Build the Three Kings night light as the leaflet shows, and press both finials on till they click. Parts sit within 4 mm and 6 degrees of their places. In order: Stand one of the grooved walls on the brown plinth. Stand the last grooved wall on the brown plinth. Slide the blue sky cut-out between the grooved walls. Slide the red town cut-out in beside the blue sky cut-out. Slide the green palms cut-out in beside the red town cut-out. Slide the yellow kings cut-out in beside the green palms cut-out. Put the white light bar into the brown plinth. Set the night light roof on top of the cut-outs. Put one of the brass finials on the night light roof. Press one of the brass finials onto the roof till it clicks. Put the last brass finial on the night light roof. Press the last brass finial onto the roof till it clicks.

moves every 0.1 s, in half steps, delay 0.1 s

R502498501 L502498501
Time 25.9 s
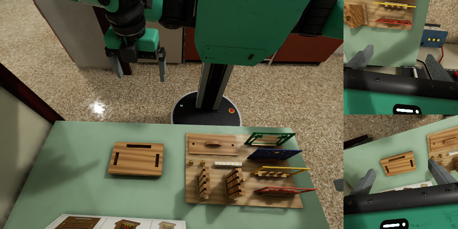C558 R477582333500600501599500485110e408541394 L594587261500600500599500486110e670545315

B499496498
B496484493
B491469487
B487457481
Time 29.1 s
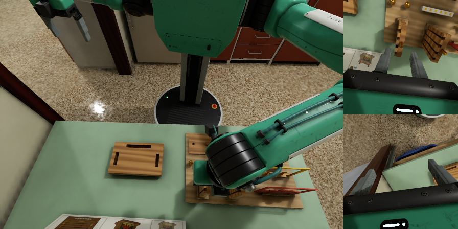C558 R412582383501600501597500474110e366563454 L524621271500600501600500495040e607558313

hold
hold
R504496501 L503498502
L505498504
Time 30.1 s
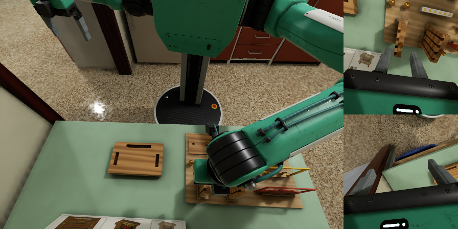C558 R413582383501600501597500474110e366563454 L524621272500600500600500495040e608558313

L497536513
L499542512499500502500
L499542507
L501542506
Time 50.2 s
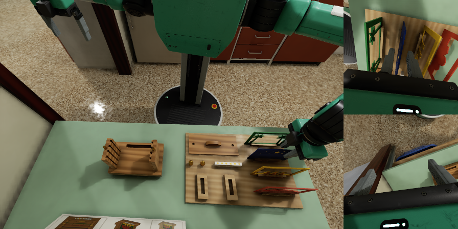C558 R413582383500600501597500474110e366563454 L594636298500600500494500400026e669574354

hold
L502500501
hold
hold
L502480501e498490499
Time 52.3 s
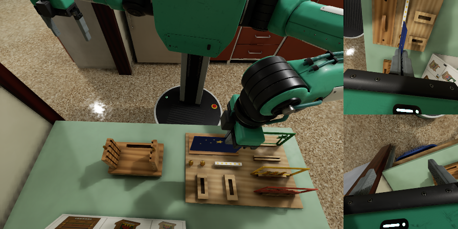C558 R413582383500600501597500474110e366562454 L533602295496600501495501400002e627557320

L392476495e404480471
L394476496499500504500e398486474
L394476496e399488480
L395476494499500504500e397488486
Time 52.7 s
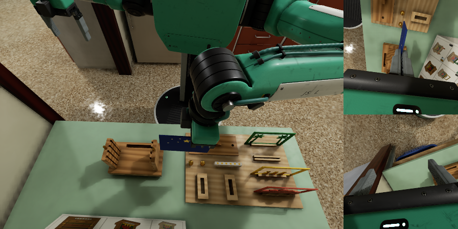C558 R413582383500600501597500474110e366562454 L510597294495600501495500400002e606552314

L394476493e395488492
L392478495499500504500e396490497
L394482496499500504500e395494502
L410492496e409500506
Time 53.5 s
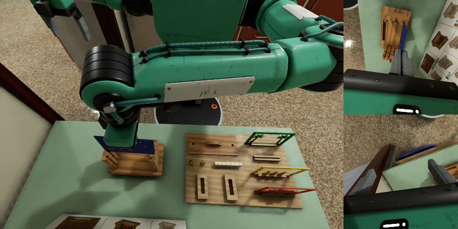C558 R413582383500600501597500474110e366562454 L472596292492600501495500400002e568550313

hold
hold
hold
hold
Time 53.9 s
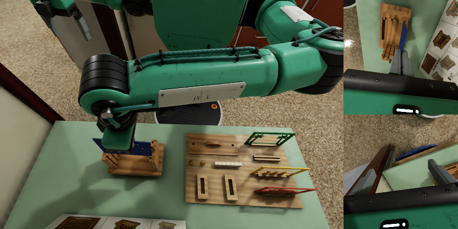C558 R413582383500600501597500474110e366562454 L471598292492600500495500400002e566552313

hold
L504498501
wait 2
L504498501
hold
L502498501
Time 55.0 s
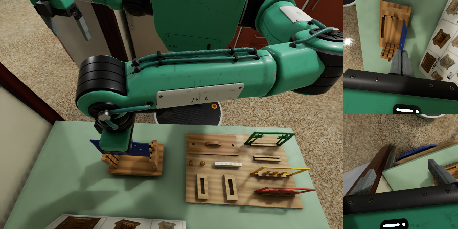C558 R413582383500600501597500474110e366562454 L469598291491600501496500400002e565552313

hold
hold
L503506502
L503514502
L503520502499502502500
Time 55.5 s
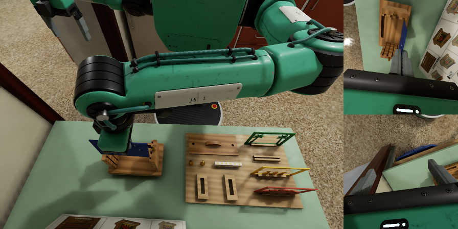C558 R413582383500600501597500474110e366562454 L469598291491600501496500400002e565552313

L505518504
L504516505
L503516502
L504514501
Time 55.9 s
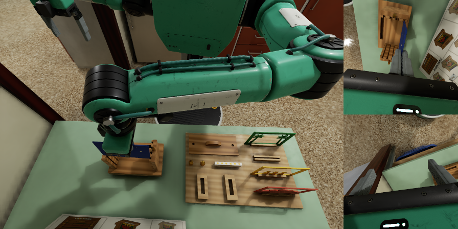C558 R413582383501600501597500474110e366562454 L469602291490600500495500400002e565555312

L506510499
L504506501500500497500
L502506501499500494500
L498506503501500493500
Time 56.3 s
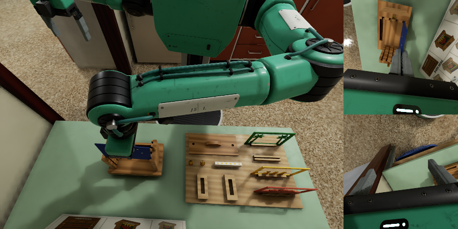C558 R413582383501600501597500474110e366562454 L469605291490600500495500400002e565556312

L495508504501500493500
L495518504499500492500
L496530502498500493500e472510503
L496546502500500497500e482518501
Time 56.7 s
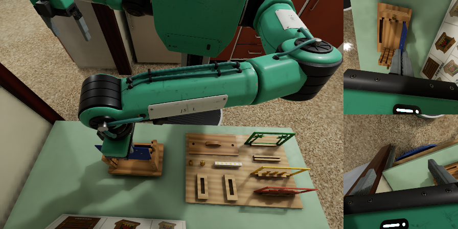C558 R413582383501600501597500474110e366562454 L468608291497600500495500400002e561557313

L499558502e490528497
L503564502500500500500e494536495
L504564501e495536496
L503554502e497532498
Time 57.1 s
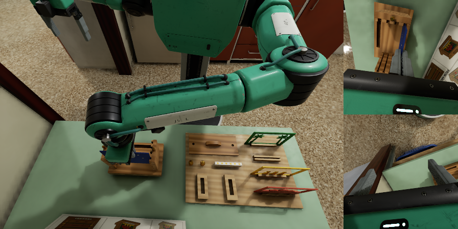C558 R413582383500600501597500474110e366562454 L467620291499600500495500400002e559562313

L503544502500500500500e491526498
L502532501
L502522501
L503510502
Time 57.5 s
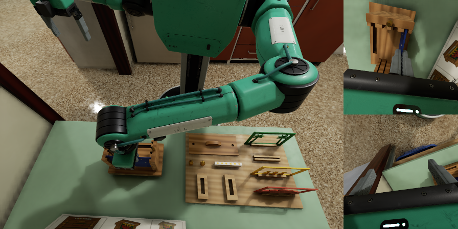C558 R413582383500600501597500474110e366562454 L467630291499600500495500400002e559567312

L503502502
hold
hold
L503502502500500500510
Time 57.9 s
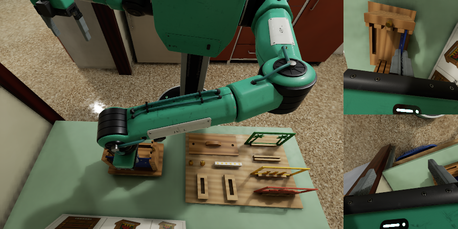C558 R413582383501600501597500474110e366562454 L467631291499600500495500400002e559568312

L503502502500500500508
hold
hold
L504480501
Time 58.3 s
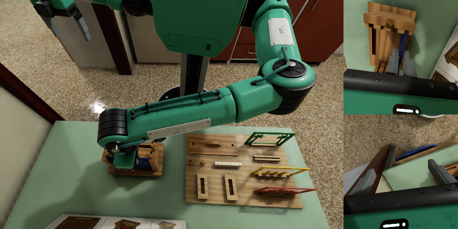C558 R413582383501600501597500474110e366562454 L467632291499600500495500400010e559568312

L510450500
L534442496
L571462490500500500504e564478489
L601484485500500500503e589488486
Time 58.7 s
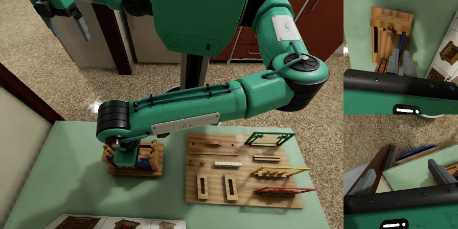C558 R413582383501600501597500474110e366562454 L472623291499600500495499400010e562564312

L610494482e600496489
L609500484e598496495
L608502485
L606500484501500498503
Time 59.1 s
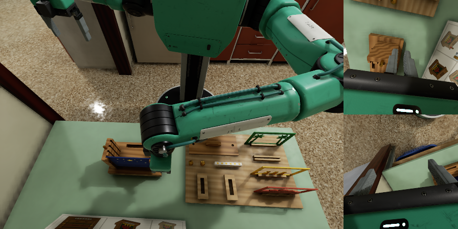C558 R413582383500600501597500474110e366562454 L491623287499600499495499400013e583562309

L608500482
L609500484e593502514
L609500484e588500518
L608500485501500498503e587504522
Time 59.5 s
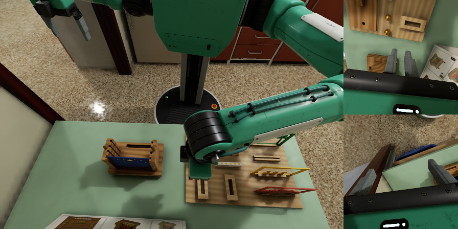C558 R413582383501600501597500474110e366562454 L516623282499600499495499400016e603563311

L609500484e586504526
L609502484e579504529
L606500484e577506532
L608502482e573508534
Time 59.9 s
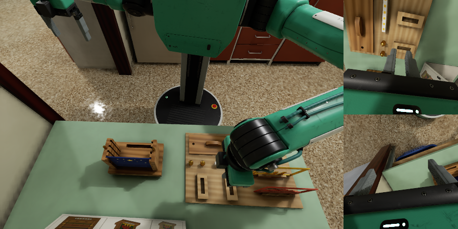C558 R413582383501600501597500474110e366563454 L539623279500600500495500400019e622563316

L608500482e575510538
L608502485500500500504e570510540
L608500485e565508540
L606502484500500500505e558508540
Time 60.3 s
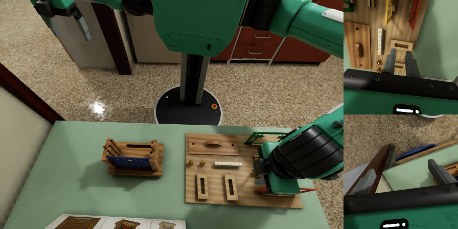C558 R413582383500600501597500474110e366562454 L561624275499600500495500400023e638565325

L608500482e554504542
L604502484
L594502487
L580504489
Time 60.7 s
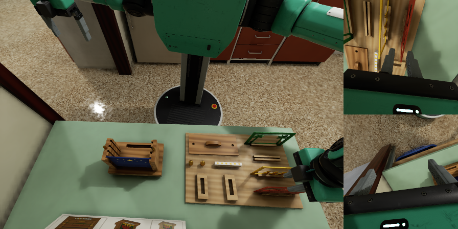C558 R413582383500600501597500474110e366563454 L583624271499600500495500400025e651566334

L566508490500498497500
L543506493
L520502498
hold
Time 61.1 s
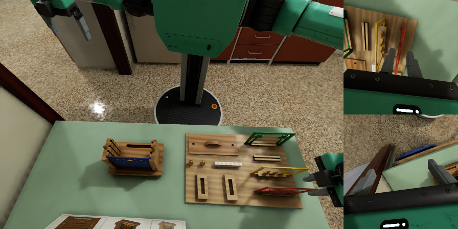C558 R413582383500600501597500474110e366563454 L595626268500600500496500400025e656568339

hold
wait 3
L499500502
hold
L499498502
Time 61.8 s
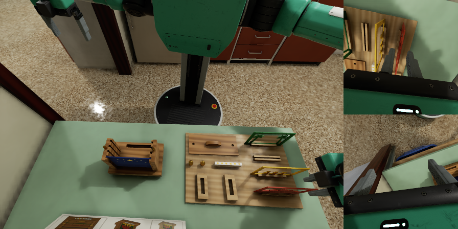C558 R413582383500600501597500474110e366563454 L595626268500600500496500400025e656568339

hold
hold
L499514502
L499530502502502501500
L499538502
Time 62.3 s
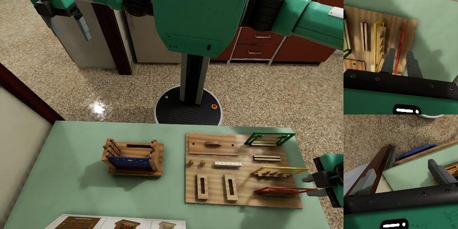C558 R413582383500600501597500474110e366563454 L594628268500600500495500400025e656568339

L499536502e495508494
L500530503e497500498
Re500496500 L502518501e497502498
L502508501
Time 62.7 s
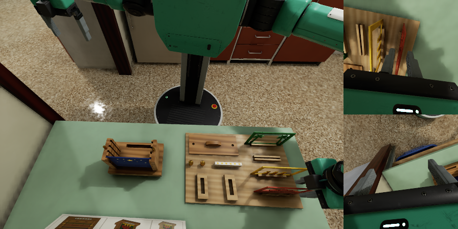C558 R413582383500600501597500474110e366562454 L594635268500600501495501400025e656570338

hold
L500500503
L499498502498500499475
hold
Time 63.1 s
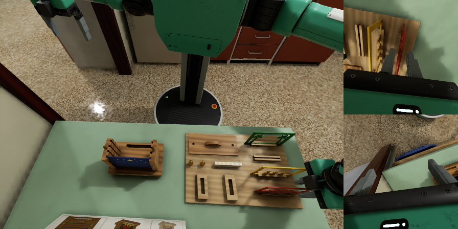C558 R413582383500600501597500474110e366562454 L594636268500600501495501400025e656571338

hold
hold
hold
hold
L502478501
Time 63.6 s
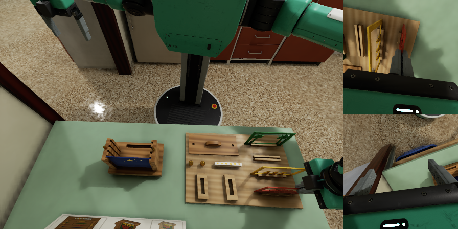C558 R413582383500600501597500474110e366562454 L594636268500600500495500400002e655571338

L500458503
L495432504
L486418505
L454424510500500503500e481470485
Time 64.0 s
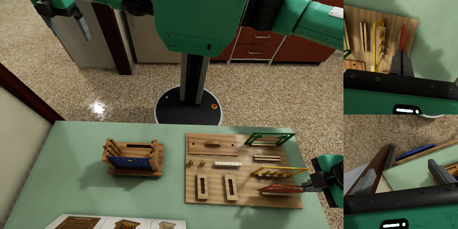C558 R413582383500600501597500474110e366562454 L594628268500600500495500400002e656569338

L422440518
L402456522
L396466523500500503500
L398476524
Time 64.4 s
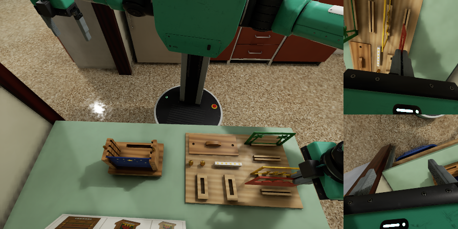C558 R413582383500600501597500474110e366562454 L580615271499600500495500400002e650563334

L398478524500500503500e442478460
L398478524500500503500
L395474524
L395476524500500503500
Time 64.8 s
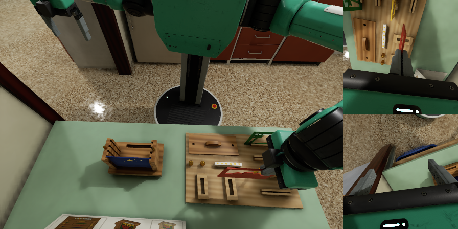C558 R413582383500600501597500474110e366562454 L555610277497600500495500400002e639559326

L398476524e429482465
L399478523500500503500e426480468
L399476523499500504500e424482471
L398476524e420486473
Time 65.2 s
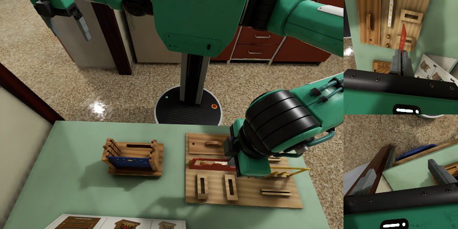C558 R413582383500600501597500474110e366562454 L533605282496600501495501400002e624556318

L398476524e413486475
L398478524500500503500e412484480
L396478523
L398476524499500504500
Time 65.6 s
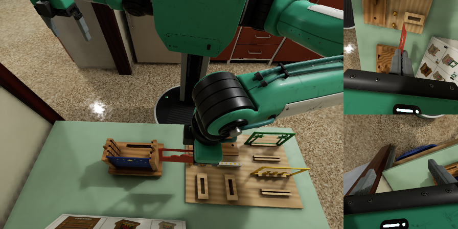C558 R413582383500600501597500474110e366562454 L514602286495600501495501400002e606552313

L398476524
L399478523e406486497
L399480523499500504500e405486502
L410484521e415492505
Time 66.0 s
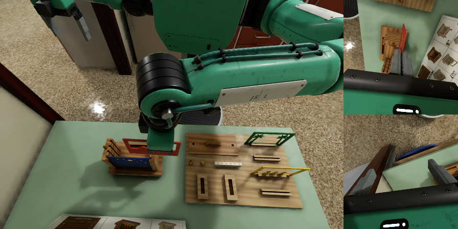C558 R413582383500600501597500474110e366562454 L489597292493600501495501400002e586549312

L421490520e425498508
L439502516
L453514512
L475514506
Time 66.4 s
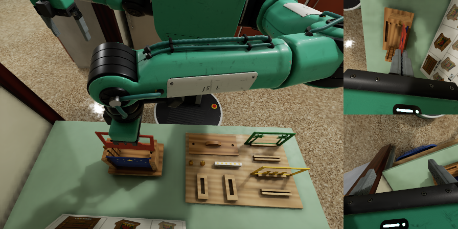C558 R413582383500600501597500474110e366562454 L473596295492600501495500400002e570548313

hold
L503498502
hold
hold
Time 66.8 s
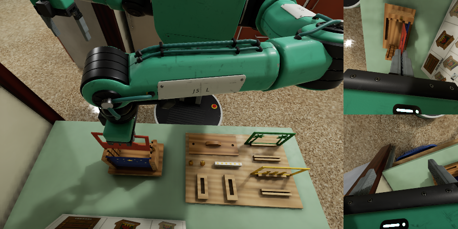C558 R413582383500600501597500474110e366562454 L471597296492600501495500400002e567549314

hold
hold
L506498502
hold
hold
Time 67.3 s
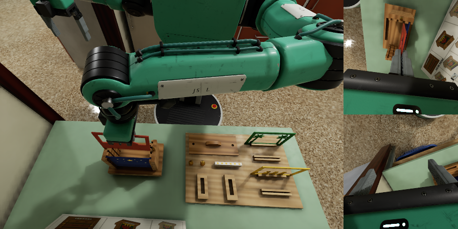C558 R413582383501600501597500474110e366562454 L471597296492600501495500400002e567549314

hold
L502508501499500502500
L500518500
L500522500
L499520502
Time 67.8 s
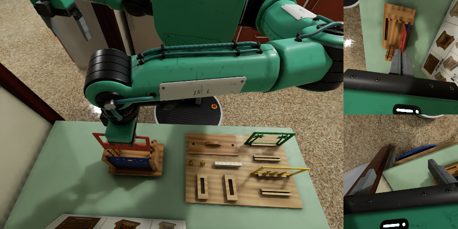C558 R413582383501600501597500474110e366562454 L471599296491600500495500400002e568550313

L500518503
L503516502499498502500
L506514502
L507510501500500500500
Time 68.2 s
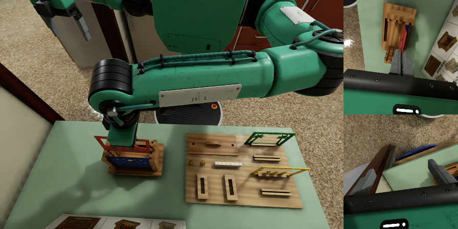C558 R413582383501600501597500474110e366562454 L470604296491600500495499400002e568553313

L504506501500500497500
L502506501499500494500
L498506503501500493500
L496508502501500493500e475496506
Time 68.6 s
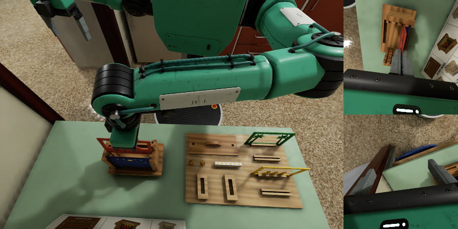C558 R413582383500600501597500474110e366562454 L471606296493600500496499400002e567554312

L494518501499500492500
L493530502498500493500
L496548502
L500558500
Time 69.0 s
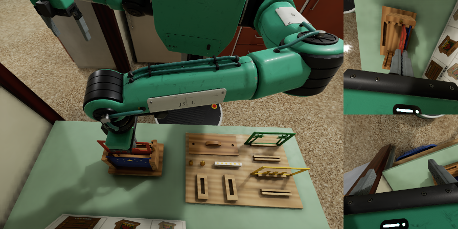C558 R413582383500600501597500474110e366562454 L469610296499600499496499400002e562554313

L503564502500500500500
L503564502e495532496
L502556501e491524498
L502540501
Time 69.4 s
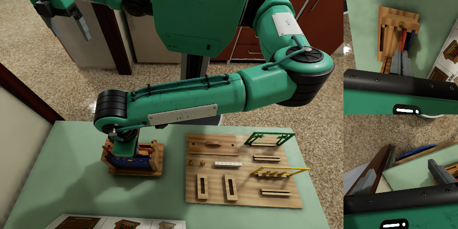C558 R413582383500600501597500474110e366562454 L469624296499600499496499400002e561561312

L502530501
L502522501500500500500
L502512501
hold
